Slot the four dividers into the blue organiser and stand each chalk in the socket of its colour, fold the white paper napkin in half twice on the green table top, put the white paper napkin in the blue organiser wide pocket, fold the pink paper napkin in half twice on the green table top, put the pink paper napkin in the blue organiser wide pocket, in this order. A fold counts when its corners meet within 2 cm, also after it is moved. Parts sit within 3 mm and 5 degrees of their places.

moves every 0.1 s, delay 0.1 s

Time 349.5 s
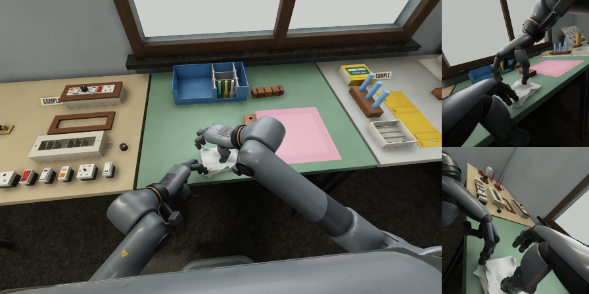C556 R495633336485599507419484556065t517506623i527587624m506587624r487540567e586615264 L486641312548587515482526405063t517493624i527414625m506413624r487460567e416612203

R495501504484487484500 L513492494
R495502503485488486500 L518493497
R496502503487490488500 L520498500
R497502503490492491500 L519501503
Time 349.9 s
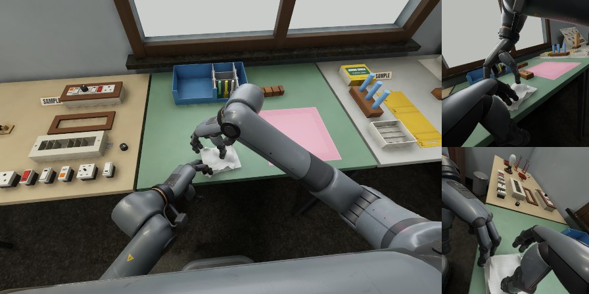C556 R494633337509598482410515540065t517506623i527587624m506587624r487540567e579608285 L491638311548587515482527405063t517493624i527414625m506413624r487460567e420613202

R497502502493494493500 L515501504
L508501502
R500500500499499499500 L503500500
hold
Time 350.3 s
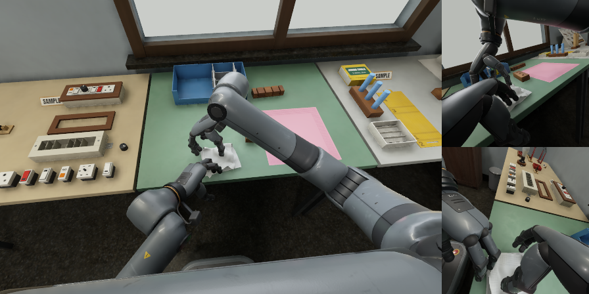C556 R493633337521594473409529530065t517506623i527587624m506587624r487540567e574604292 L497639312547587515482526405063t517493624i527414625m506413624r487460567e426616204

hold
R500505502 L502502502
R500509504 L504503505
R500511504 L506505506
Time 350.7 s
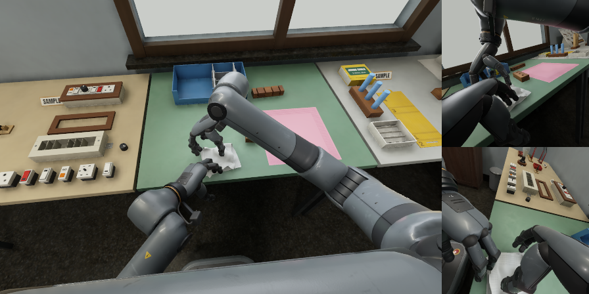C556 R493634338521594473409529529065t517506623i527587624m506587624r487540567e574604292 L497639312548587515482527405063t517493624i527414625m506413624r487460567e426616205

R501510503 L505507506
R501509501 L503507503
R501507500 L501508501
R500505500 L500507500
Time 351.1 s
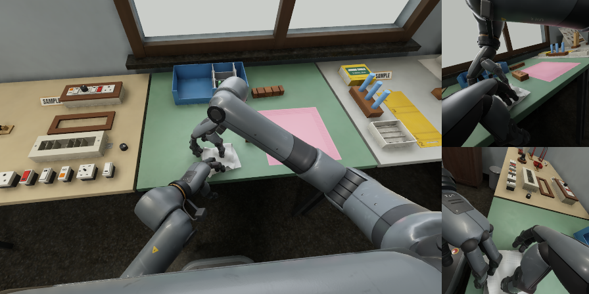C556 R494638339521594473409529529065t517506623i527587624m506587624r487540567e573605292 L499642314548587515482527405063t517493624i527414625m506413624r487460567e428617207

R500503500 L500505500
R500502500 L500504500
R500502500 L500504499m500499500
R500502500
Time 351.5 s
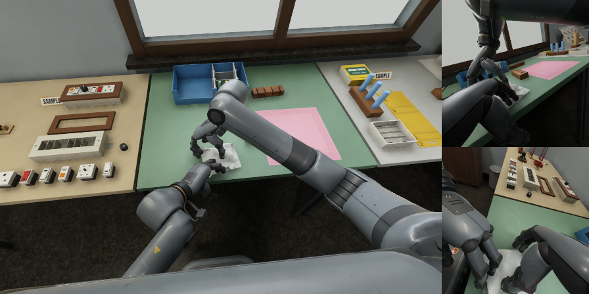C556 R494640339521594473409529529065t517506623i527587624m506587624r487540567e573605291 L499644315548586516483527405063t517493624i527414625m506413624r487460567e428617207

R500502501
R500502502
R499501503 Lm500501501
R499501505m500501501
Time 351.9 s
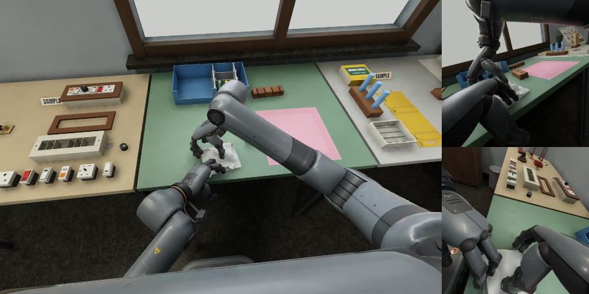C556 R494640340521594473409528529064t517506623i527587624m506586624r487540567e573605292 L499644315548586516483528405064t517493624i527414625m506412624r487460567e428617207

R500501506
R500501507m500502501
R499501507m500503500 Lm500501501
R499501507m500504500
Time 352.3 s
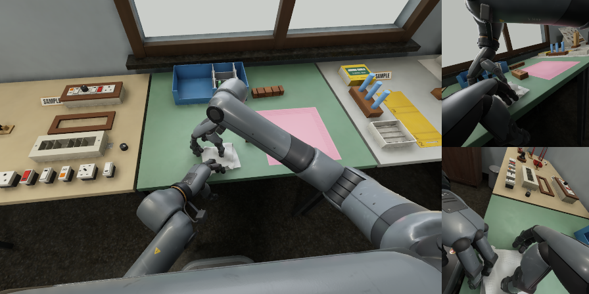C556 R493640342521594473409528529063t517506623i527587624m506585624r487540567e572604293 L499644315548586517483528406064t517493624i527414625m506412624r487460567e428617207

R499501506
R499501505m500504501
R499501505
hold
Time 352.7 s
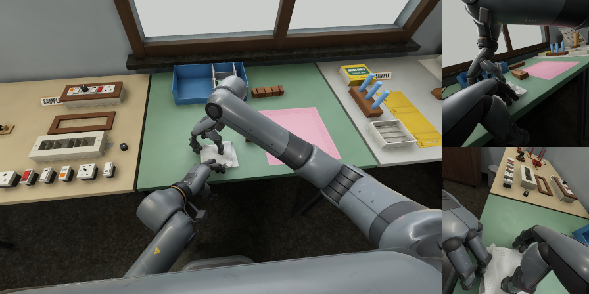C556 R493640344521594473409528529064t517506623i527587624m506586624r487540567e571604294 L499644315548586517483528406064t517493624i527414625m506413625r487460567e428617206

Rm500504501
hold
hold
L499500500
L498496498m500502501
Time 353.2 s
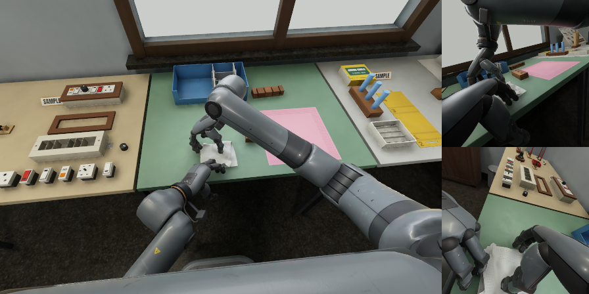C556 R493640345521594473409528529064t517506623i527587624m506587625r487540567e571603295 L499644315548586517483528406064t517493624i527414625m506412625r487460567e428617207

L493494494m500502500
L488495489m500500499
Rm500504501 L483498488
L481501491
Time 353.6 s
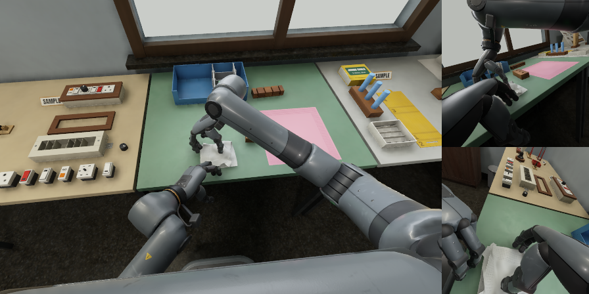C556 R493640345520594473409528529064t517506623i527587624m506587625r487540567e571603294 L495642311548587516483527405063t517493624i527414625m506414625r487460567e425615204

L483503496
L488503499
hold
hold
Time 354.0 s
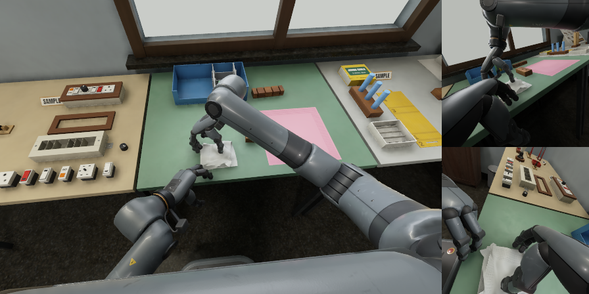C556 R493640345521594473409528529064t517506623i527587624m506587625r487540567e571603294 L489643309548587515482527405064t517493624i527414625m506413624r487460567e420612200

L500501500
Rm500505500
L500501501
L501501504
L501502506
L501502507
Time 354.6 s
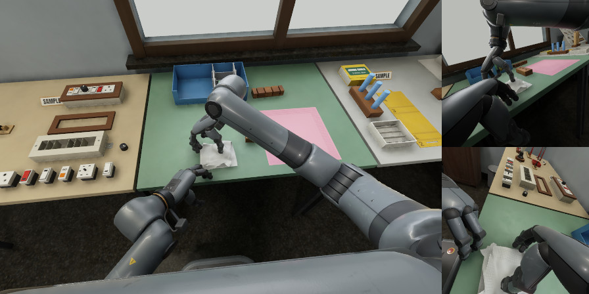C556 R493640345521594473409528529065t517506623i527587624m506587624r487540567e571603294 L489643310548587515482527405064t517493624i527414625m506413624r487460567e420612201

L500501508
Rm500504501 L500501507
L499501507
L498501507
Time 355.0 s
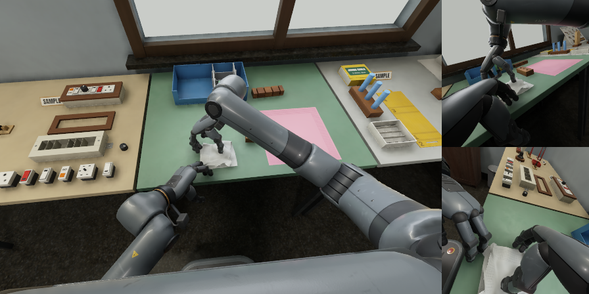C556 R493640345521594473409528529065t517506623i527587624m506587624r487540567e571603294 L490643312548587515482527405063t517493624i527414625m506413624r487460567e420613204

L498500508
L498500508m500499501
L498500507
R500502500 L498500506
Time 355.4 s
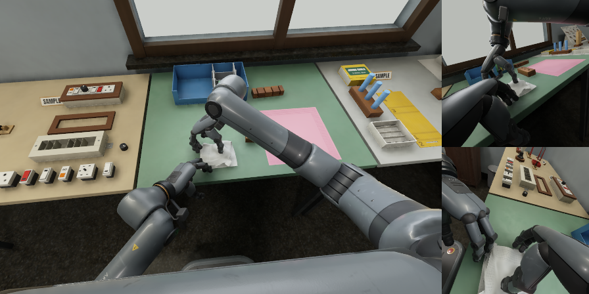C556 R493640345521594473409528529064t517506623i527587624m506587625r487540567e571603294 L489643316548587515482527405064t517493624i527414625m506413624r487460567e419614207

L499500506
hold
hold
hold
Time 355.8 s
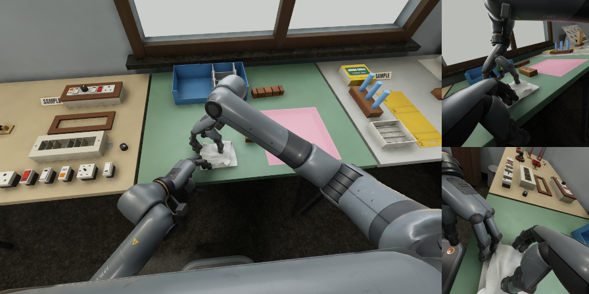C556 R493640345520594473409528529064t517506623i527587624m506587625r487540567e571603294 L488643318548587515482527405064t517493624i527414625m506413625r487460567e418615209

L500501502m500500499
L500501503
L499501504
L499501503
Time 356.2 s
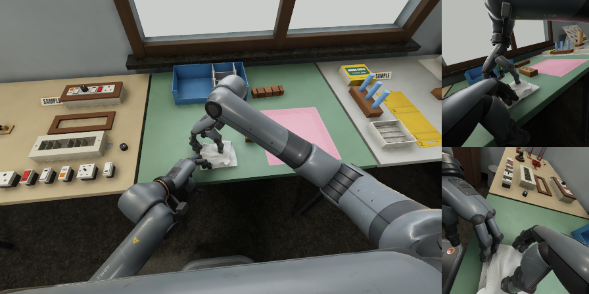C556 R493640345520594473409528529064t517506623i527587624m506587625r487540567e571603294 L488644319548587515482527405064t517493624i527414625m506413624r487460567e418615210

L500503502
L500505501
Lm500500501
R500502501m500503500
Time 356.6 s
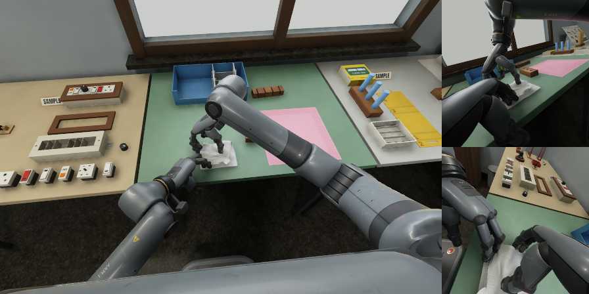C556 R493640345520594473409528529065t517506623i527587624m506587625r487540567e571603295 L488644319548586516482528405064t517493624i527414625m506413624r487460567e418615210

R500502503
R499502504
R499502505m500503501
R499502505 Lm500499502
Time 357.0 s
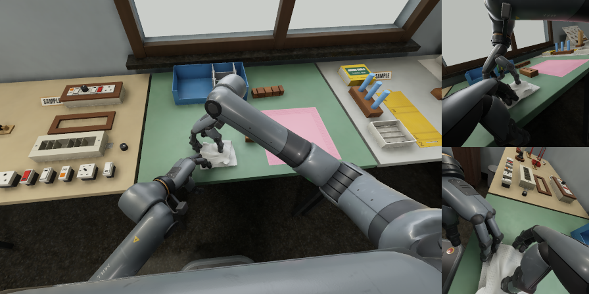C556 R492640346521594473409528529065t517506623i527587624m506587624r487540567e571603295 L488644319548586517482528406063t517493624i527414625m506413624r487460567e419615210

R500501506
R500502506
R500502506
R500502506
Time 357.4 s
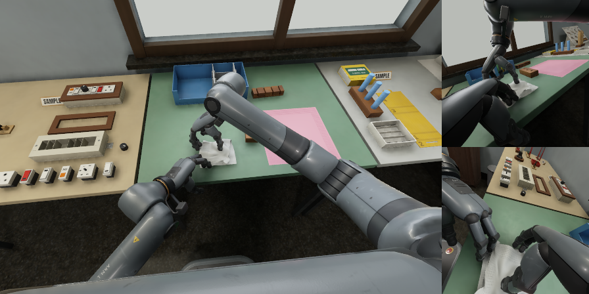C556 R492640348521594473409528529064t517506623i527587624m506587625r487540567e570602296 L488644319548586517482528406063t517493624i527414625m506414625r487460567e419615210

R500502506 Lm500498501
R500503505
hold
hold
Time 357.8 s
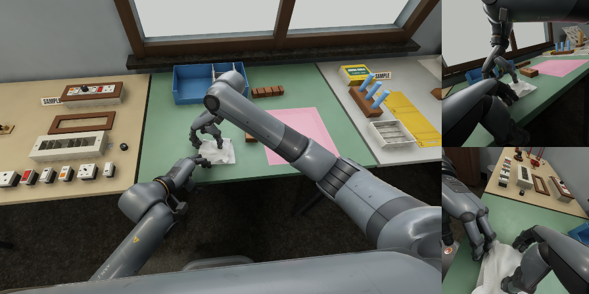C556 R492640349520594473409528529064t517506623i527587624m506587625r487540567e569602297 L488644319548586517482528406063t517493624i527414625m506414625r487460567e419615210

hold
L500502500
L500499498m500497500
L499498494
R501502501 L498498490m500500499
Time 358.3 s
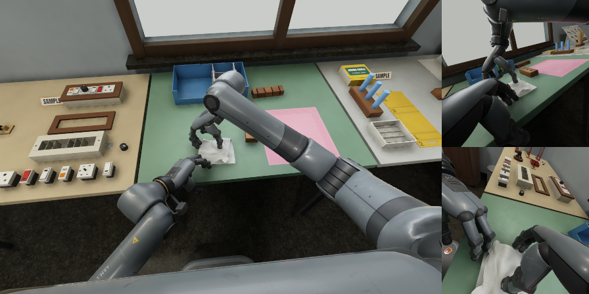C556 R492640349520594473408528529064t517506623i527587624m506587625r487540567e569602297 L488643318548587516482527405064t517493624i527414625m506411625r487460567e418615210

L497499488
L498500489m500502500
L498500494
Lm500501500
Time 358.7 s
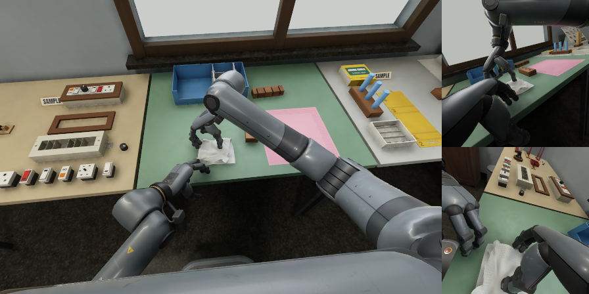C556 R492640349520594473409528529064t517506623i527587624m506587625r487540567e569602297 L487643313548587515482527405064t517493624i527414625m506412625r487460567e418613205

hold
hold
L497491506494500499500
L494482512488501497500
L492482518485501496500
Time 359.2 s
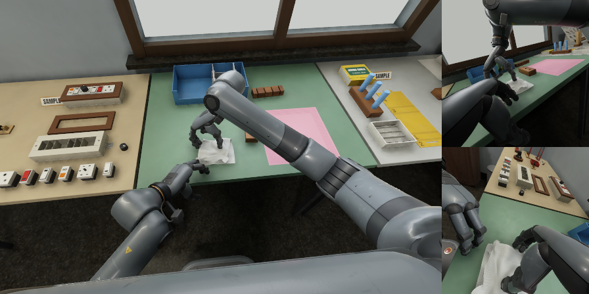C556 R492640349520594473409528529065t517506623i527587624m506587625r487540567e569602297 L486641314548587513483524404064t517493624i527414625m506413625r487460567e416613207

Rm500503500 L490487522485501496500
L490493524485501496500
L491498523487501497500
L493504517491500498500
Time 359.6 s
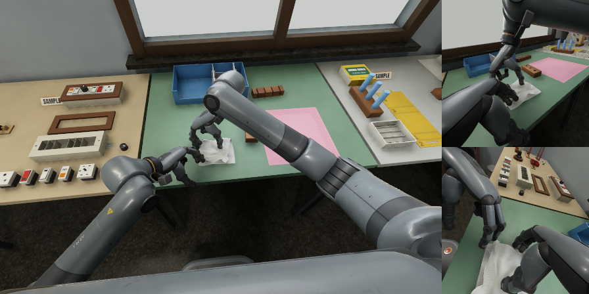C556 R492640349520594473409528529064t517506623i527587624m506587624r487540567e569602297 L483636321553584493481503402064t517493624i527414625m506413625r487460567e409613224

L496509509495500499500
L499511503
Rm500503501 L500509501
L500507500
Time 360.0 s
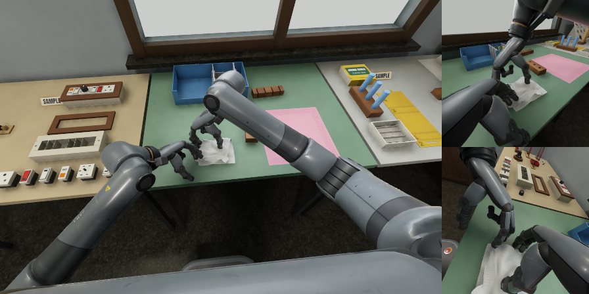C556 R492640349520594473409528529064t517506623i527587624m506587624r487540567e569602297 L481639326555582485481494402064t517493624i527414625m506413625r487460567e407613231

L500506500
hold
L500503499
L500502497
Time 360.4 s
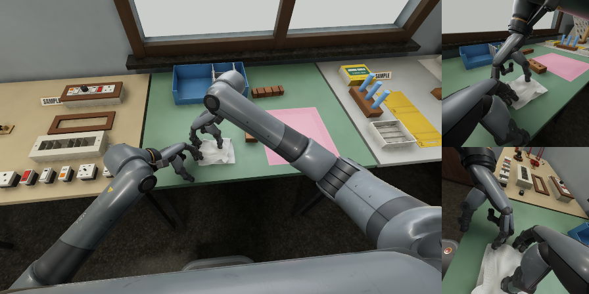C556 R492640349520594473409528529065t517506623i527587624m506587624r487540567e569602297 L481641326555582485481495402063t517493624i527414625m506414624r487460567e408613230

L500502496
L500502494
L501502493
L501502492
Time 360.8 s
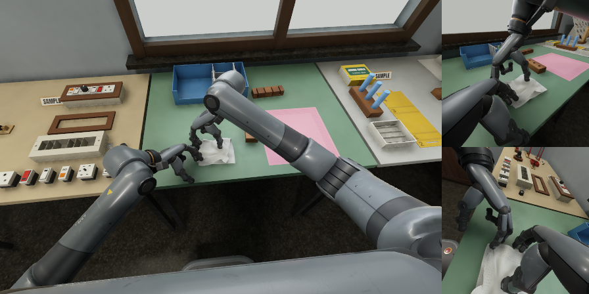C556 R492640349520594473409528529064t517506623i527587624m506587624r487540567e569602297 L481640324555582486481495402064t517493624i527414625m506412624r487460567e408613229

L501502492
L501502491
L501502491m500502501
L501502492
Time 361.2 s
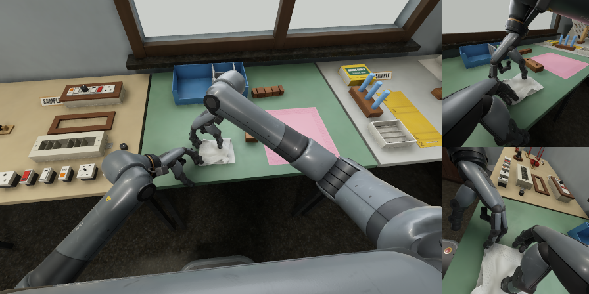C556 R492640349520594473409528529064t517506623i527587624m506587624r487540567e569602297 L482640321555582486481495402064t517493624i527414625m506412624r487460567e408613226

L501502493m500503501
L501503494
L500503495m500503500
L500503496m500503500
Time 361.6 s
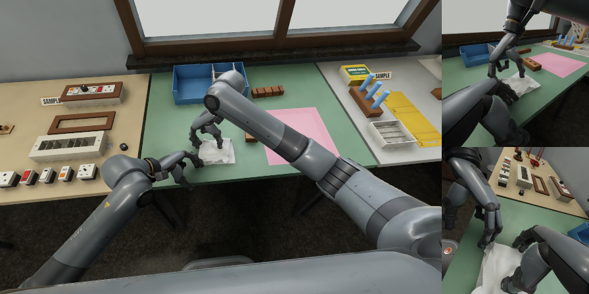C556 R492640349520594473409528529064t517506623i527587624m506587625r487540567e569602297 L482640319555582486481496402064t517493624i527414625m506412625r487460567e408612223

hold
Lm500503500
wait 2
L498500500
L496497500m500503500
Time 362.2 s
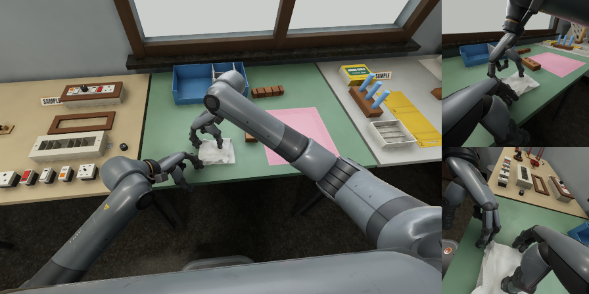C556 R492640349520594473409528529064t517506623i527587624m506587625r487540567e569602297 L482640318555582486481496402064t517493624i527414625m506413625r487460567e407612222

L489495503m500502499
L482494507m500499500
L480498510m500498500
L483501511
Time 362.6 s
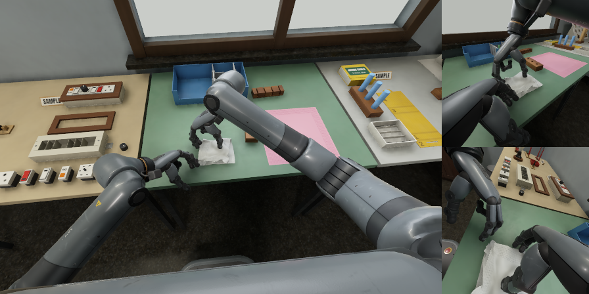C556 R492640349520594473409528529064t517506623i527587624m506587625r487540567e569602297 L477639319555582485481495402062t517493624i527414625m506415624r487460567e405610223

L490501508
Lm500499500
Rm500503501
hold
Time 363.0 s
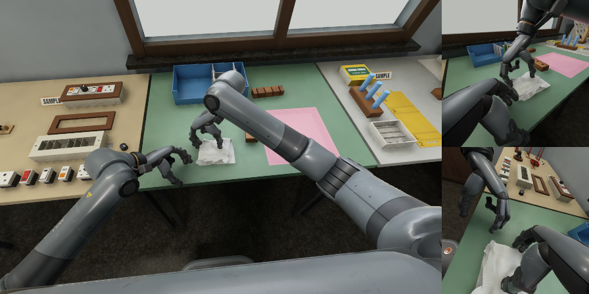C556 R492640349520594473409528529064t517506623i527587624m506587625r487540567e569602297 L473639322555582485481495402064t517493624i527414625m506413625r487460567e402609225

L501501500
L505502503
L510502507
L512502508
L512503506
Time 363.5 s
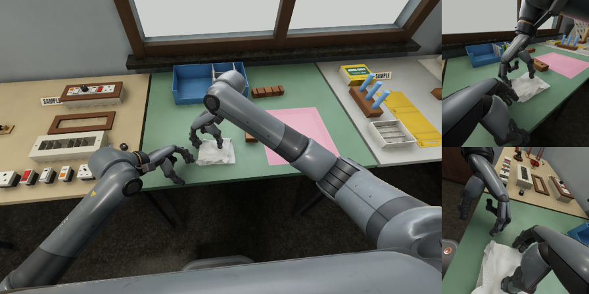C556 R492640349520594473409528529064t517506623i527587624m506587625r487540567e569602297 L475639323555582485481495402064t517493624i527414625m506413625r487460567e404610227

L511501504
L509501502
L507501501
L507500500
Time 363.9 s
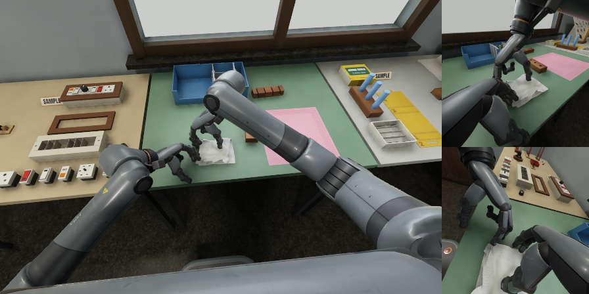C556 R492640349520594473409528529064t517506623i527587624m506587625r487540567e569602297 L480640325555582485481495402064t517493624i527414625m506413625r487460567e406612229

L507500500
L507500501
L507500501
L507500500
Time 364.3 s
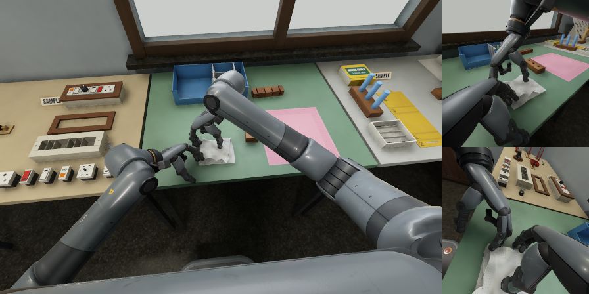C556 R492640349520594473409528529064t517506623i527587624m506587625r487540567e569602297 L483640325555582485481495402064t517493624i527414625m506413625r487460567e408613230

L507501500
Rm500503500 L507501500
L507500500
L505500501
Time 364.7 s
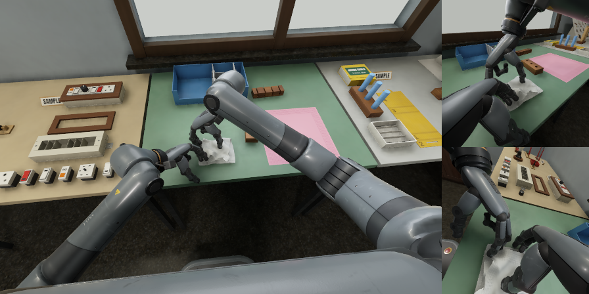C556 R492640349520594473409528529064t517506623i527587624m506587625r487540567e569602297 L486640325555582485481495402064t517493624i527414625m506413625r487460567e410614231

L503500501
hold
hold
hold
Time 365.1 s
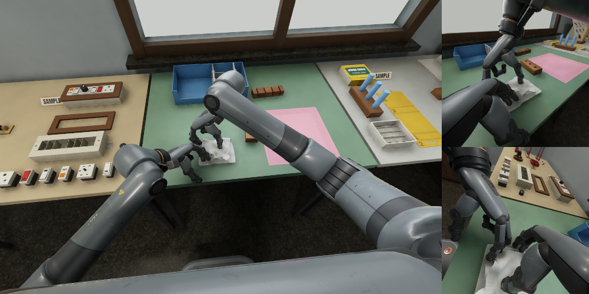C556 R492640349520594473409528529064t517506623i527587624m506587624r487540567e569602297 L487640325555582485481495402064t517493624i527414625m506413625r487460567e411615232

Rm500503501 L498500500
L496500500
L493499500
L490499500
L488499499
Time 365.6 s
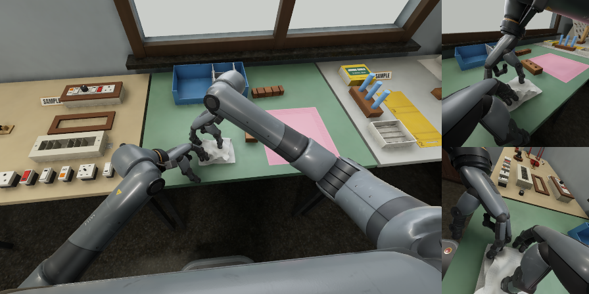C556 R492640349520594473409528529064t517506623i527587624m506587624r487540567e569602297 L485640325555582485481495402064t517493624i527414625m506413625r487460567e410614231

L486500499
L484499498
L481498497
L481498495
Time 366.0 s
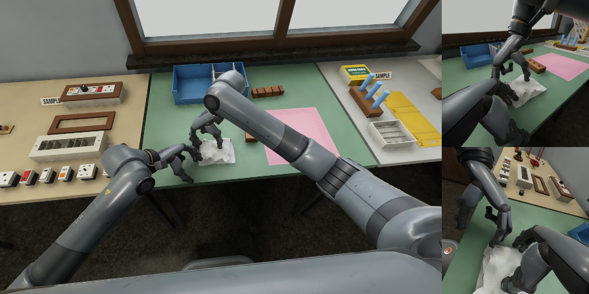C556 R492640349520594473409528529064t517506623i527587624m506587625r487540567e569602297 L480639324555582485481495402064t517493624i527414625m506413625r487460567e406612229

L483499494
L490500497
hold
hold
